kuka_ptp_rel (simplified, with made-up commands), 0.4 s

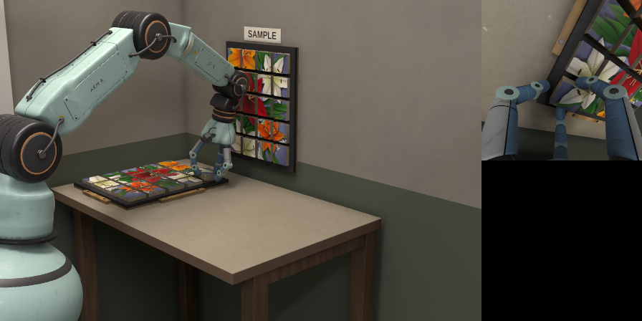R joints -11 44 67 10 67 -84, 556 156 35, -15 17 -97, 2 99 17, 50, tips 0 -30 145, 31 15 146, -31 15 146. Torso joints 208. Base. Camera -568 -1231 542, 64 72 -26, 75 -67 -1

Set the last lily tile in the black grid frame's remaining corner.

PTP_REL {A1 -0.80, A2 -0.22, A3 1.03, A4 -3.00, A5 -2.38, A6 2.50}
GRIP(35.3)
